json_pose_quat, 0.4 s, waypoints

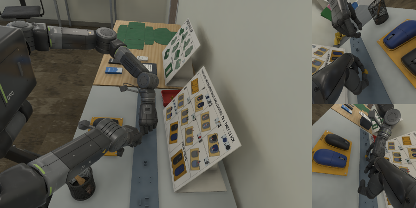R 467 -115 877, 0 1 -100, 38 93 1, 11, tips 17 28 107, 17 66 108, 6 43 74, -10 40 66, -21 39 59. L 530 15 821, 0 -3 -100, -4 100 -3, 0, tips 18 -35 106, 19 -54 108, 7 -44 65, -10 -41 57, -22 -41 52. Base. Camera 525 -576 1493, 6 76 -65, 100 -2 7
{"right": {"position": [0.467, -0.115, 0.877], "rotation": [0.001, -0.193, -0.981, -0.003], "gripper": 0.011, "thumb": [0.017, 0.028, 0.107], "index": [0.017, 0.066, 0.108], "middle": [0.006, 0.043, 0.074], "ring": [-0.010, 0.040, 0.066], "little": [-0.021, 0.039, 0.059]}, "left": {"position": [0.530, 0.015, 0.821], "rotation": [0.001, -0.018, 1.000, -0.017], "gripper": 0.000, "thumb": [0.018, -0.035, 0.106], "index": [0.019, -0.054, 0.108], "middle": [0.007, -0.044, 0.065], "ring": [-0.010, -0.041, 0.057], "little": [-0.022, -0.041, 0.052]}, "base": [0.000, 0.000, 0.000]}

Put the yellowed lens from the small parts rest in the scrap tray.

{"right": {"position": [0.467, -0.114, 0.877], "rotation": [0.001, -0.200, -0.980, -0.002], "gripper": 0.012, "little": [-0.022, 0.039, 0.059]}, "left": {"position": [0.531, 0.104, 0.829], "rotation": [0.003, -0.152, 0.988, -0.016], "gripper": 0.001, "thumb": [0.018, -0.039, 0.104], "index": [0.020, -0.050, 0.106], "middle": [0.007, -0.045, 0.063], "ring": [-0.010, -0.042, 0.057], "little": [-0.021, -0.041, 0.052]}}
